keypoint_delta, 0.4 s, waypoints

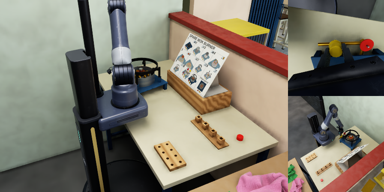R -168 873 1536, 0 100 0, -75 0 66, 34. Base. Camera 965, -1 53 85, 100 2 0

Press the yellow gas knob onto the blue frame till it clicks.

R505507501474501523525501477 B500500500
